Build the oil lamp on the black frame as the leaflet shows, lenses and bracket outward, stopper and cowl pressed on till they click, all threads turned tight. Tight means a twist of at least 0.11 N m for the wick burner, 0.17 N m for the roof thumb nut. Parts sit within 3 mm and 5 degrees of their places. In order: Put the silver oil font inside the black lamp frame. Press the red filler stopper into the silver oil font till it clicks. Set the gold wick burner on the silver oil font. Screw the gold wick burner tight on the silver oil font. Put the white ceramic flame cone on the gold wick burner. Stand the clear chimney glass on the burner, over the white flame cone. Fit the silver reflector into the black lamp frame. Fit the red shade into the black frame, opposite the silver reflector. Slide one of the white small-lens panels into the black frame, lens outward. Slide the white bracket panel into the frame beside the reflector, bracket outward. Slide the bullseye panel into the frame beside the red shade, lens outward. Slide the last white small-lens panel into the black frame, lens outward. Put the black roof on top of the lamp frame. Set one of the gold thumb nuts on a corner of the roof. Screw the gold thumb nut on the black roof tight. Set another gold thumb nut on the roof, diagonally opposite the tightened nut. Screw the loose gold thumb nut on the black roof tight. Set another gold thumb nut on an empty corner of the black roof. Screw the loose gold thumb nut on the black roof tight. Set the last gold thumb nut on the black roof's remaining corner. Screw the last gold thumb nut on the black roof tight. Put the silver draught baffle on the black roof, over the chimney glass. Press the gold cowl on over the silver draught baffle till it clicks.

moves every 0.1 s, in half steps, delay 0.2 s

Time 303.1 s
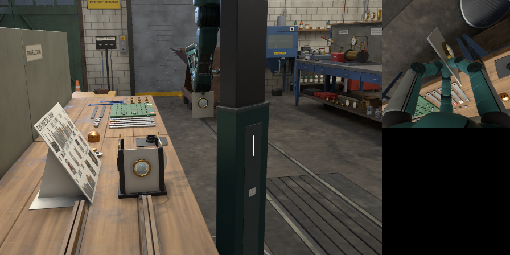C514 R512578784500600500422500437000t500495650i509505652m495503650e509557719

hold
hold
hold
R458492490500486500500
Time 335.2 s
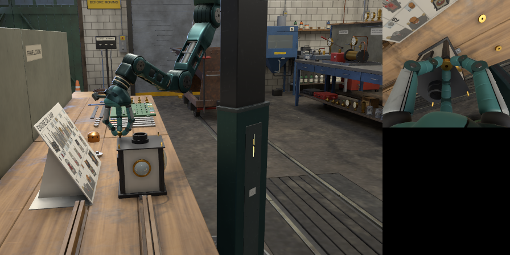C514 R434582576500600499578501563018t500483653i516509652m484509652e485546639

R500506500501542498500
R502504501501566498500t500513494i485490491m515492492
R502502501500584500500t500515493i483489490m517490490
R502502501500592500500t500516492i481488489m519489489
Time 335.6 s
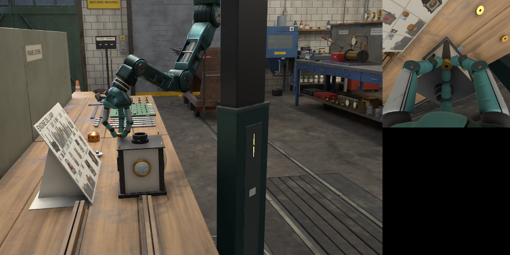C514 R434583576500600499594500535018t500483653i515509652m484509652e485544636

R502500501501596498500t500517492i480488488m520489488
R502500501503596499500i480488488
R500500500503594499500i480488488
R500500500500592500500
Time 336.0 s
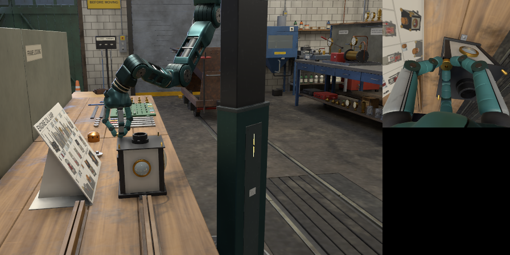C514 R434583577500600499594499465018t500483652i515509652m484509652e484536627

R500500500500588500500
R499500502502554501500
R499500502502518501500
Rt500514493i483489490m517490490
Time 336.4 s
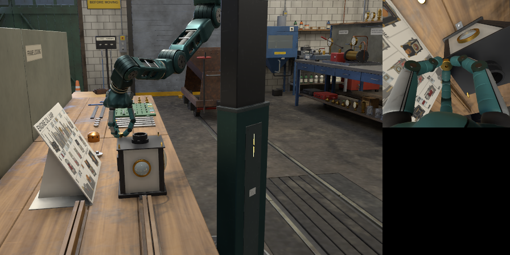C514 R434583577500600500559500419018t500484652i515509652m484509652e478522619

Rt500516492i481488489m519489489
Rt500510496i488492494m512493494
R500500500498496499500t500503499i496497498m504497498
R500500500498492499500t500499500i501500500m499500500
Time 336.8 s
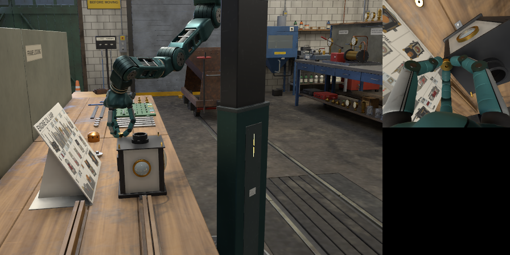C514 R434583577500600500558500419019t500483653i516509653m484509652e478522619

R500500500500488500500t500499500
R500500500500478500500t500499500i501501500m499501500
R501500498500444500500t500498499i501501499m498501499
R501500498500412500500t500494499i503502499m496502499
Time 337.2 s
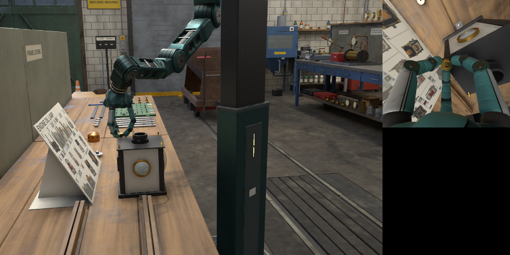C514 R434583577500600499566500425023t500481653i518510653m482510653e479525620

R503498499499398502500t500494499i503502499m497502500
R502498501499396502500t500496500i502501500m499501501
R501500503500396500500t500499500
R499500502500396500500t500501500
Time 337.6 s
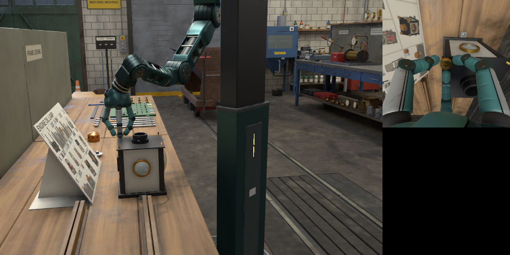C514 R434583576500600500599500488031t500475652i520512652m479512652e485539630

R500500500499396502500
R499500502499404502500
R497500503499440502500
R497500501
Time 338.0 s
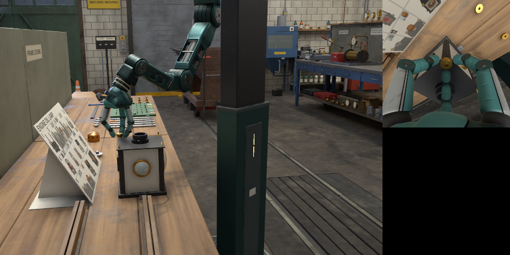C514 R434583576500600500580500560031t500476652i520512652m480512653e485546638

hold
hold
R502500501501504498500t500504500i496498500m505497500
R502500501501508498500
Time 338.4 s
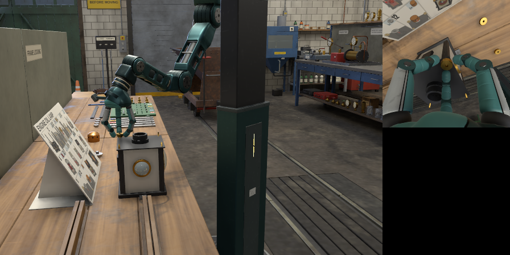C514 R434583576499600500574501568030t500476652i520512652m480512653e484546639

R500500500500514500500t500504500i496498500m504498500
R500500500500524500500i497498499m503498499
R500500500501554498500t500505498i492495496m509495495
R500502500501586498500t500509495i487493493m514492492
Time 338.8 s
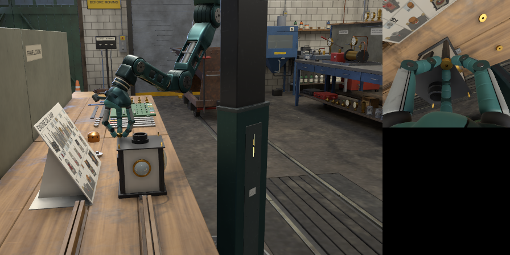C514 R434583576500600500581500559022t500480652i517510652m483510653e485545638

R501500498500600500500t500510495m514492492
R501498498502602501500t500511495i487492493m515491492
R500498500502602501500t500512495i485491492m516490491
R500498500500604500500t500513494i484491491m517490490
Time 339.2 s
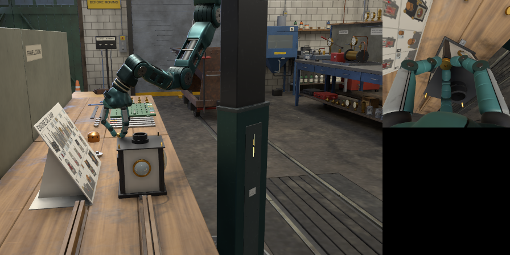C514 R434583576501600500600499492019t500482651i515509651m485509652e485540630

R501498498500604500500
R500498500502596501500
R500498500502560501500
hold
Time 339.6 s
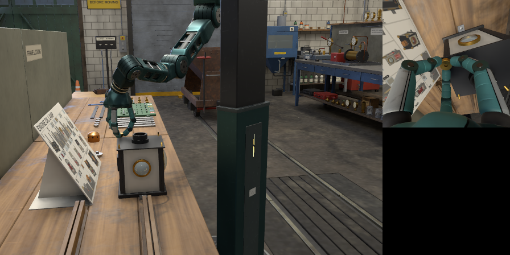C514 R434583576500600500567500425018t500482651i515509651m485509652e480525620

hold
Rt500510495i487492493m514491492
Rt500508496i490494495m510493494
R500498500500496500500t500503499i497498499m504498499
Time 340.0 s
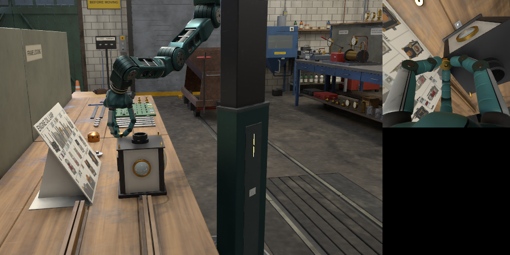C514 R434583576500600500560500420019t500482651i515509651m485509652e478522619

R500498500500492500500t500499500i501500500m499500500
R500498500500488500500t500499500
R502500501500478500500t500498499i501501499m499501499
R502500501498446499500i501501499m499501499
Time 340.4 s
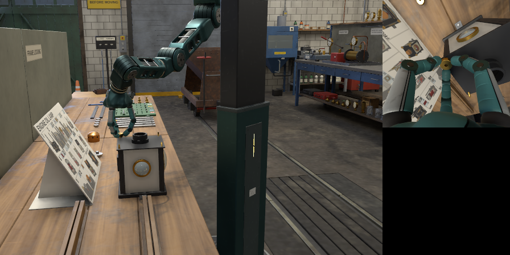C514 R434583576500600500564500423022t500480652i517510652m484509652e479523619

R500500500498414499500t500499500
R499500502500398500500
R501500503499396502500
R501500503499398502500m498501500
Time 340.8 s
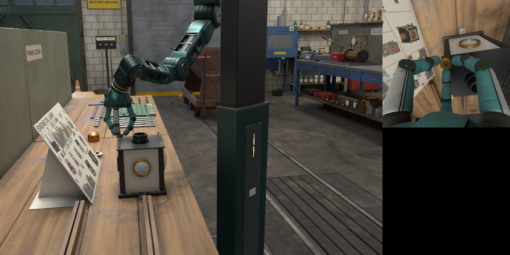C514 R434583576501600500595499470025t500478651i518510651m483510651e484536627

R499502502500398500500
R499502502500396500500t500499501i501501501m498501501
R499500502499404502500i502501501m498501501
R497500501497442501500
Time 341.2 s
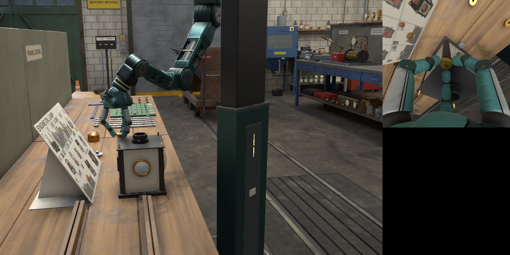C514 R434583576501600500589499546027t500478652i518511651m481511651e485544636

R500500500498478499500t500499500
hold
hold
R500500500500506500500t500503500i499499500m502499500
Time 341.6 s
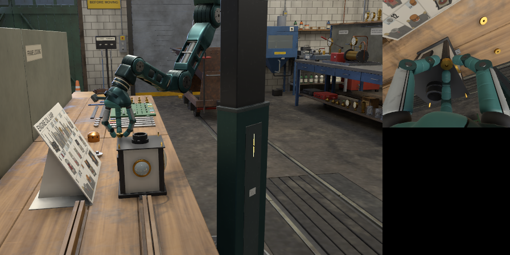C514 R434583576500600500573500568029t500477652i520511652m480512652e484546639

R499500502500510500500t500505500i497498500m504498500
R500500500500514500500
R500500500500522500500i497498500m503498500
R502500501500554500500t500504498i495497498m505497498
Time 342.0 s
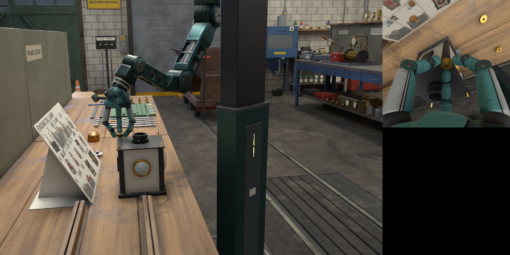C514 R434583576500600499579500561023t500481652i518510652m483510652e485546638

R502502501503586499500t500508496i490494495m510494495
R501500498503600499500t500511495i487493493m513492493
R500500500502602501500t500512494i486492492m514492492
R500500500500604500500t500513494i485491492m515491491
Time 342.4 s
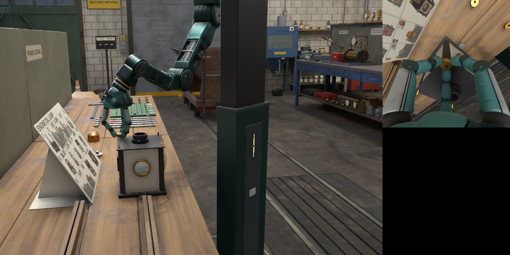C514 R434583576501600500599499512019t500482652i516509651m485509652e485542633

R501498498500604500500t500514493i484491491m516491490
R501498498502604501500
R501498498502596501500m515491491
R500498500502560501500
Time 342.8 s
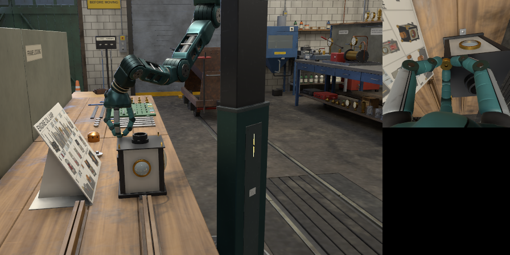C514 R434583576500600500572500431018t500482651i516509651m485509651e481529622

R502496501
hold
R500498500
hold
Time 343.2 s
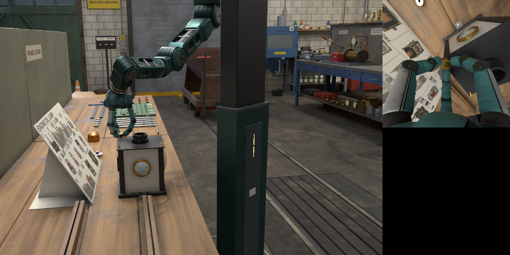C514 R434583576500600500559501419019t500482651i516509651m485509651e479522619

hold
hold
hold
hold
R501496498498500499500
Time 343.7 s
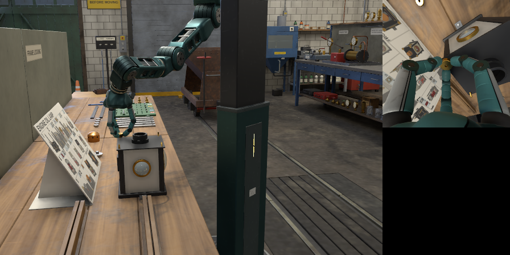C514 R434583576500600500560500420019t500482651i516509651m485509651e478521619

hold
hold
R501496498500496500500t500507497i492495496m508495496
R501496498500492500500t500499500i499500500m501500500
R500496500500488500500i501500500m499500500
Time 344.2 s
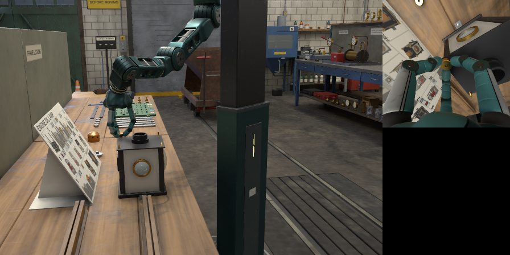C514 R434583576500600500560500420019t500482651i516509651m485509651e478522619

R500498500500478500500t500499500i501501500m499501500
R502500501500446500500t500499499i501501499m498501499
R502502501500414500500
R501502503499400502500
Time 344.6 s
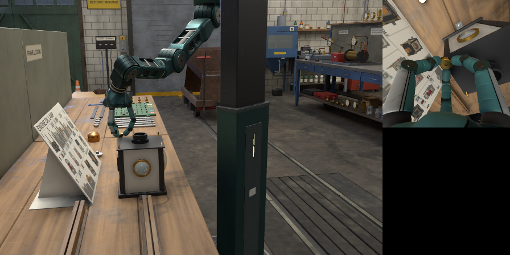C514 R434583576501600500577499436024t500479652i518510652m484509651e481528622

R501500503499398502500
R499500502500396500500
R499502502500396500500
R499502502500396500500
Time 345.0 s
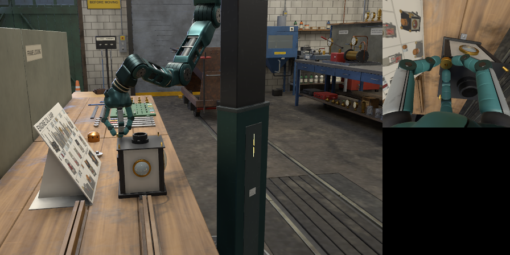C514 R434583576500600500600500498025t500479651i518511651m482510651e485541632

R499500502500404500500
R499500502497442501500
R500500500497480501500t500499501m499501501
Rt500498501i501500501m498501501
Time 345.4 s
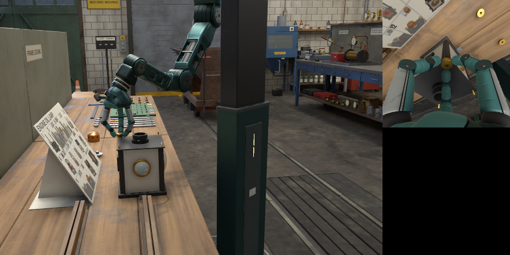C514 R434583576500600500576500565025t500479651i519511651m482510651e484546639

R500500500i501501501m498501501
Rm498501501
Ri501501501
Rt500499501
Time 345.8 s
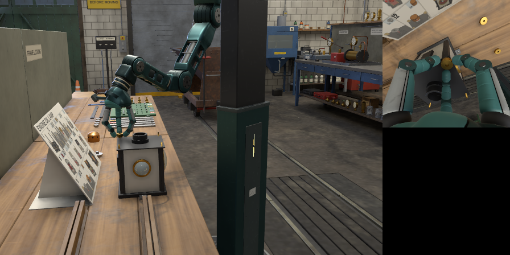C514 R434583576500600500574500568029t500477652i520511652m480511652e484546639

R501502503
Rt500499500
hold
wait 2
R500500500501504498500t500505500i495497500m504498500
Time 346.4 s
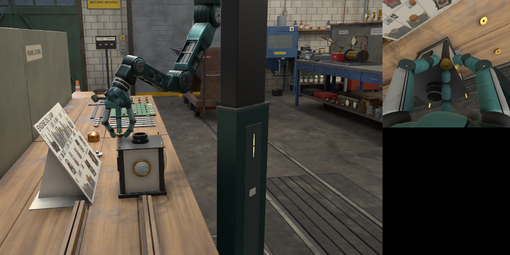C514 R434583576500600500574500568030t500476652i520512653m480512652e484546639

R500500500501508498500
R500500500500514500500t500505500m504498500
R500500500500524500500t500502499i496498498m503498499
R500500500500554500500t500507497i489494494m510494495
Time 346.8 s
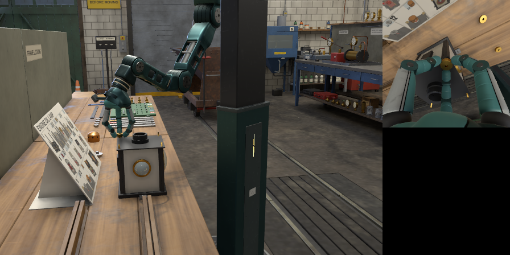C514 R434583576500600500578500563022t500481652i517510653m483510653e484546638

R500500500502586501500t500512494i483490490m516491491
R500500500502600501500t500513494i483490490m517490490
R501498498500602500500t500513494i483490490m517490490
R501498498500602500500
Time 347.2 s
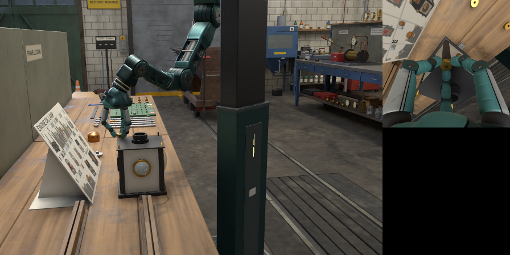C514 R434584577501600500599499512019t500482651i515509652m484509652e485542633

R501498498502604501500
R501498498502604501500
R498498499500596500500
R498496499500560500500
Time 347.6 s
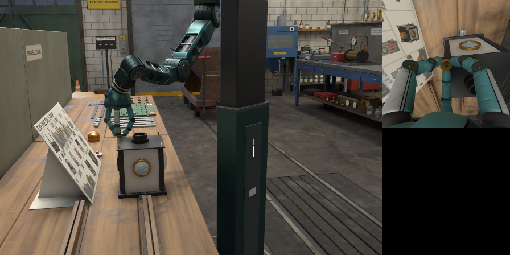C514 R434584576500600500572500431018t500482651i515509652m485509651e481529622

hold
hold
hold
R500498500500496500500t500506497i491495496m509495496
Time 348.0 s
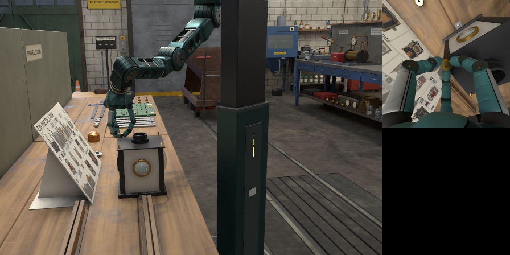C514 R434584576500600500559500420018t500482651i515509652m485509651e478522619

R500498500500492500500t500499500i499500500m501500500
R500498500500488500500i501500500m499500500
R499498502500478500500t500499500i501501500m499501500
R500500500498446499500t500498500i501501499m498501499
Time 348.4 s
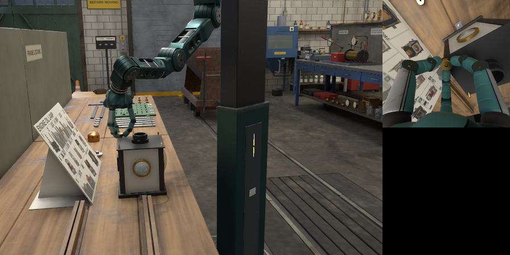C514 R434583576500600500564500423022t500481652i517510653m484510652e479523619

R500502500498414499500i501501499
R501502503500400500500t500498500
R501500503500396500500
R501500503500396500500i501501500m499501501
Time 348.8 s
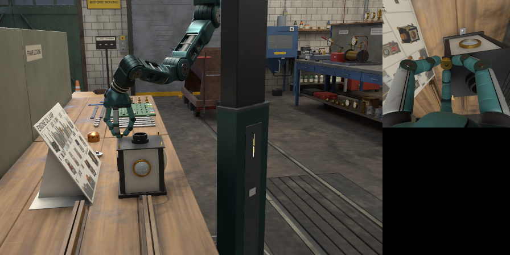C514 R434583576501600500595499469026t500479652i518511652m482510651e484536627

R501500503499396502500t500499500m498501501
R499500502499396502500i502501500
R499500502500404500500i501501501
R497500501500440500500t500499501
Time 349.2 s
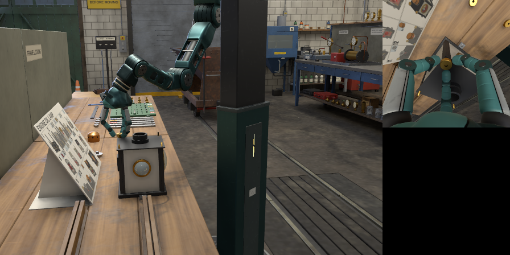C514 R434583576500600501584500554029t500477652i520511652m480511652e485545636

hold
R500502500498498499500
hold
R502500501
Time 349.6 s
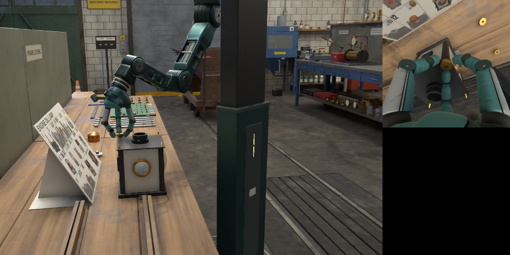C514 R434583576500600500574500568030t500476653i521512653m480511652e484546639

Rt500504500i497498500m502499501
R502500501500504500500t500506500i495497500m503498501
R500500500500508500500m504498500
R500500500502514501500t500505498i494496497m506497497
R500500500502522501500t500501499i499499499m502499499
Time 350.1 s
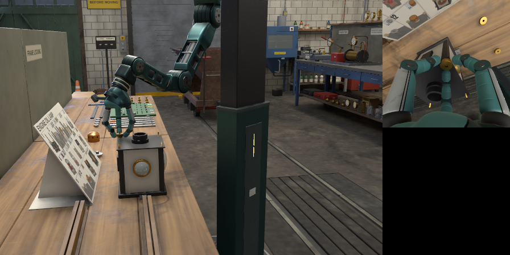C514 R434583576500600499575500566023t500481653i517510653m482510653e484546639

R502500501500554500500
R502500501500586500500i499499500m502499500
R500500500500600500500t500504498i495497498m505497498
R500500500500602500500t500509496i490494495m510494495
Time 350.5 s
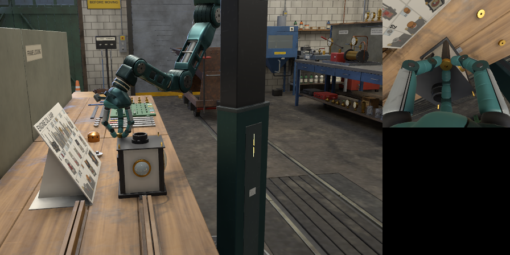C514 R434583577500600500595500531022t500480653i517510653m483510652e485544635

R500500500500604500500t500514494i484491491m515491491
R501498498502604501500i486492492
R501498498503604499500i485491492m515491492
R500498500500596500500i486491492m514491492
